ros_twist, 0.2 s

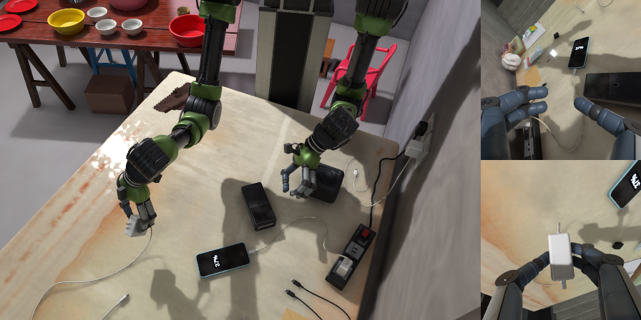R 654 -357 903, 38 2 -92, 41 89 19, 22, tips 0 -19 144, 12 19 146, -12 19 147. L 519 42 934, 76 -30 -58, -64 -50 -59, 35, tips 0 26 129, 12 -25 131, -12 -25 130. Base. Camera 1061 -23 1752, -62 -9 -78, -15 99 1

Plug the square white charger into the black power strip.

right_twist: {linear: {x: -0.040, y: 0.011, z: -0.029}, angular: {x: -0.19, y: 0.86, z: 0.76}}
right_gripper: {position: 0.007}
right_thumb: {thumb_x: 0.000, thumb_y: 0.000, thumb_z: 0.000}
right_index: {index_x: 0.000, index_y: 0.000, index_z: 0.000}
right_middle: {middle_x: 0.000, middle_y: 0.000, middle_z: 0.000}
left_twist: {linear: {x: 0.000, y: 0.000, z: 0.000}, angular: {x: 0.00, y: 0.00, z: 0.00}}
left_gripper: {position: 0.035}
left_thumb: {thumb_x: 0.000, thumb_y: 0.000, thumb_z: 0.000}
left_index: {index_x: 0.000, index_y: 0.000, index_z: 0.000}
left_middle: {middle_x: 0.000, middle_y: 0.000, middle_z: 0.000}
cmd_vel: {linear: {x: 0.000, y: 0.000}, angular: {z: 0.00}}
